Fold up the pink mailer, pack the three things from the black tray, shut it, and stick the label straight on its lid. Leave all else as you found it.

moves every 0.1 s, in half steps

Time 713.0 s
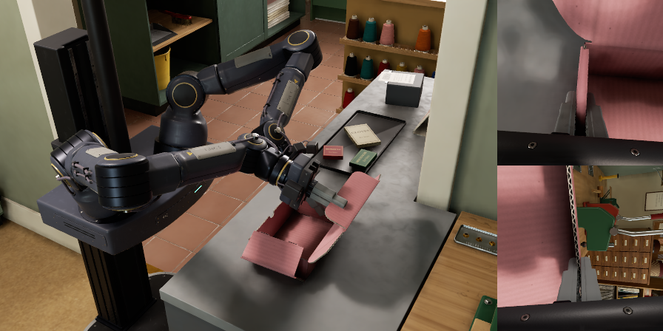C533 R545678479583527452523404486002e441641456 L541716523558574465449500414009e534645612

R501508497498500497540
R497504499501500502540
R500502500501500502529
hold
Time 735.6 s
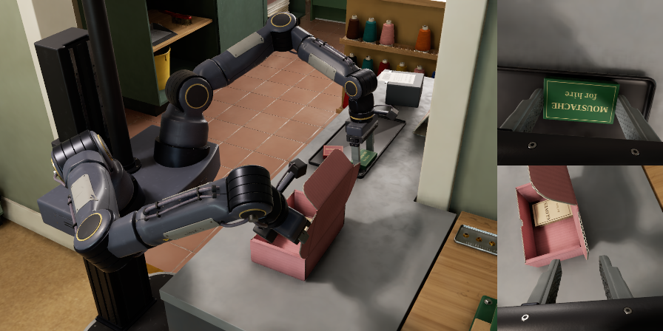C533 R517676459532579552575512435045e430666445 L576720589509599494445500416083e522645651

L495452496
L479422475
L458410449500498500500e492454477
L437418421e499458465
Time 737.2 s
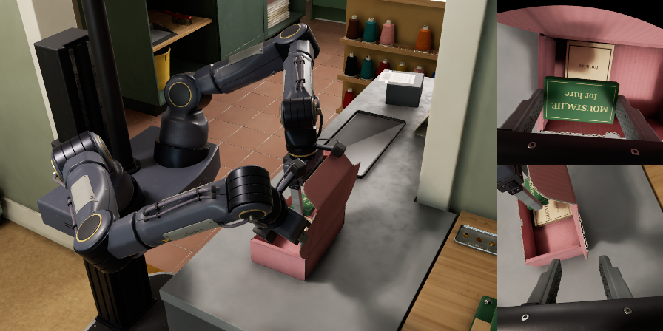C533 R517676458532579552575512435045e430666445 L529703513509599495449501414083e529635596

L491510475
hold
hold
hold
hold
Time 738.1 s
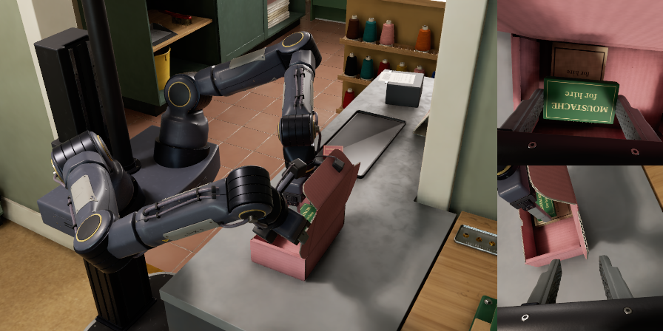C533 R517676459532579552575512435045e430666445 L529712511510599495449500414083e530639592

L499548503500500500500
L499532503500500500511
L498514501
hold
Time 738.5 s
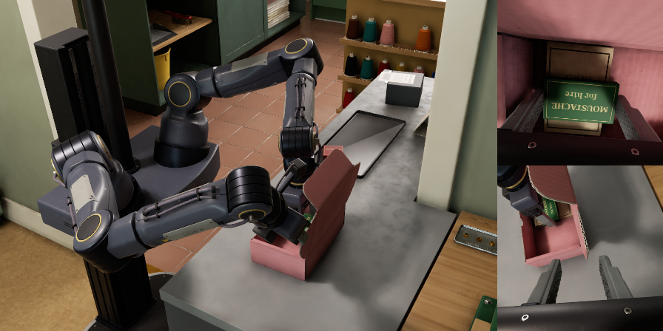C533 R517676459532579552575512435045e430666445 L529718511510599495449500414083e531643591

L499500503
L499500503
hold
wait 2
L497472502
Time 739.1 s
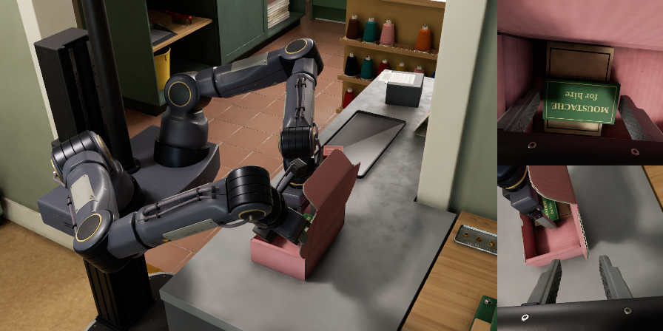C533 R517676459532579552575512435045e430666445 L529718512510599495449500414094e531643591

L493448504
L492432505e490472506
L494436513500500500487e491474515
L505432549500494500500e491464549
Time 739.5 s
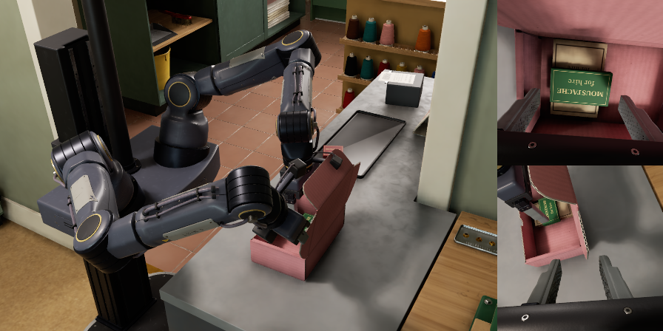C533 R517676459532579552575512435045e430666445 L528707513510599495449500414094e530637593

L515432590500488500500e490454587
L529446622500484500500e486456616
L536466629500484500500e478462621
L543480634501482502500e471470621
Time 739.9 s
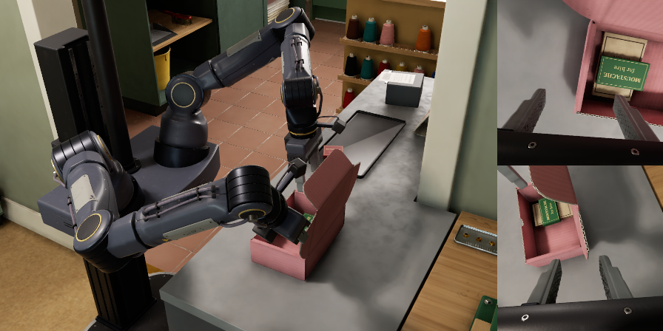C533 R517676459532579552575512435045e430666445 L533696533511599495457500410081e526628614

L543486634501482502500e461474618
L544494636500484500500e454478613
L545500633500484500500e448482605
L547506632500484500500e445486592
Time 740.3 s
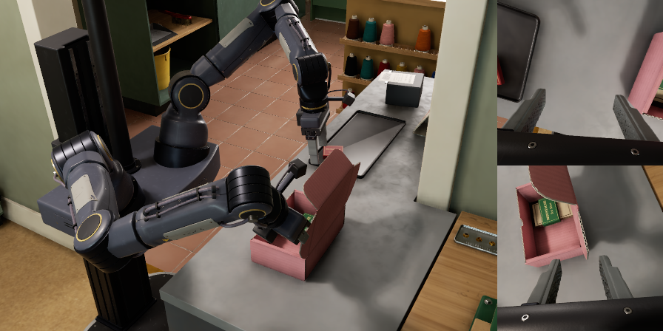C533 R517676459532579552575512435045e431666445 L542694560511599496468500405081e517623638

L547512632501484502500e446490582
L546520630503484501500e449498573
L545530626502482499500e456506564
L540552614502484499500e470518553
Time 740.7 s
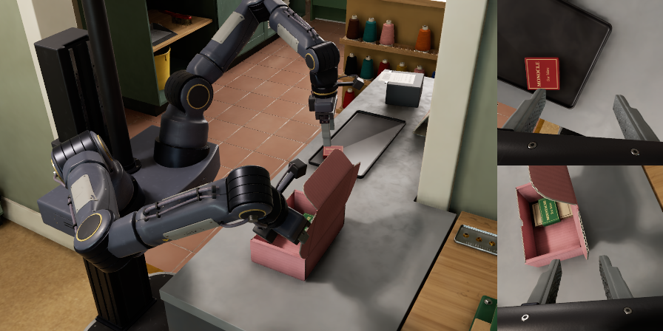C533 R517676459532579552575512435045e431666445 L552699587511599498479500402081e506622653

L533566593500486500500e488526541
L521550558500490500500e499522524
L507520522
hold
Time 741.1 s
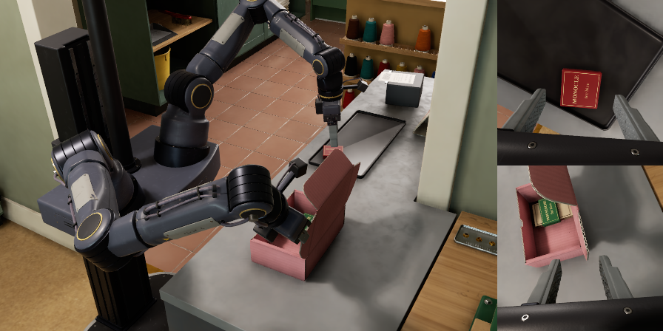C533 R517676459532579552575512435045e431666445 L557708600510599498486500401081e504626659

hold
hold
L498498501
L498516501
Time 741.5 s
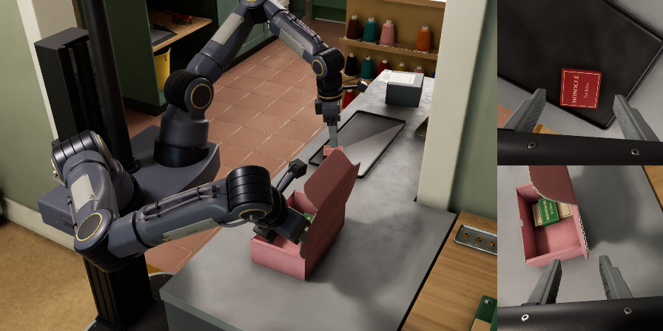C533 R517676459532579552575512435045e431666445 L556708599511599499486500401081e504626659

L499546503
L498562501
L498554501e521534503
L497534502500500500469
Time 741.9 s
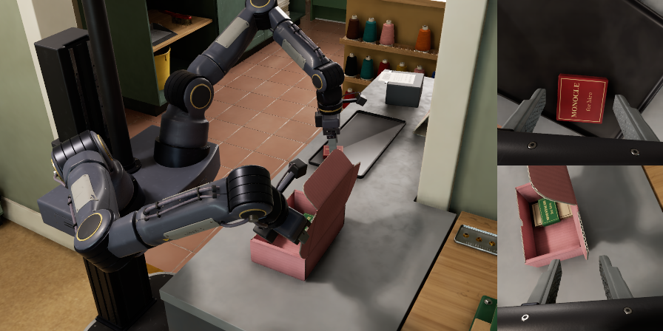C533 R517676459532579552575512435045e431666445 L557719600511599499486500401081e508631659

L497514502
hold
hold
hold
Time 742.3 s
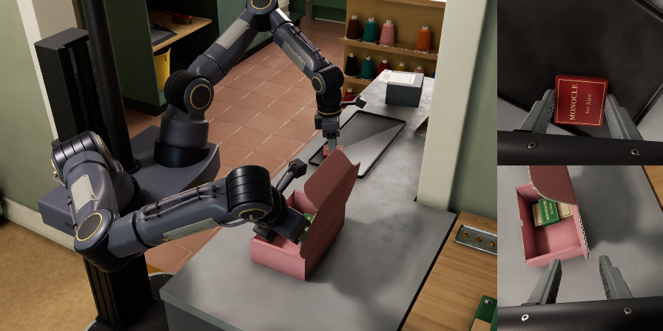C533 R517676459532579552575512435045e431666445 L556720600510599499486500401057e508632660

hold
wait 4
L498478501
L497454495500502500500
L483424466500506500500e489464483
